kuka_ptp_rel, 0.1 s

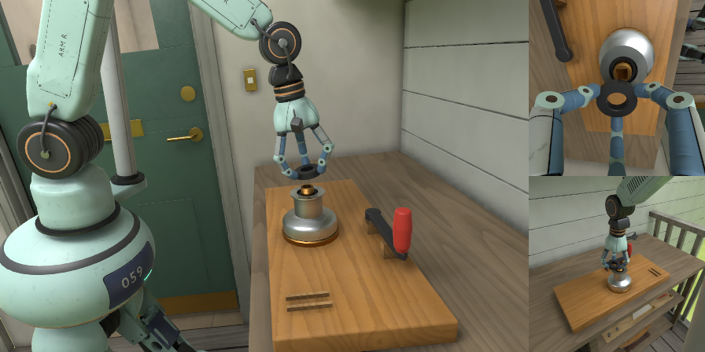R joints -23 13 111 -5 41 -141, 423 178 179, 13 6 -99, -97 23 -11, 48, tips 0 -32 146, 28 16 146, -27 16 146. Torso joints 267. Camera 587 -465 414, -36 87 -34, 93 34 -11

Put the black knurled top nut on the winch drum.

PTP_REL {A1 0.87, A2 1.16, A3 -1.35, A4 0.13, A5 2.09, A6 -1.52}
GRIP(32.8)
